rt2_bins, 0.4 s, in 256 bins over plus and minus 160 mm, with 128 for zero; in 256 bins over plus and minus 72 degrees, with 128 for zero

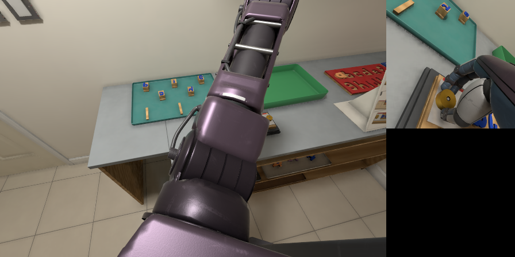R 71 -516 52, 1 -1 -100, 31 -95 2, 21, tips 5 22 104, 22 55 105, 6 58 105, -8 35 48, -18 35 43. Base. Head -74 53. Camera 69 -74 594, 16 -58 -80, -96 -27 0

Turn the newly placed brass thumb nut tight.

0 128 127 129 127 128 177 146 133 122 128 127 133 128 127 130 128 127 128 132 128 126 131 128 128 128 128 128
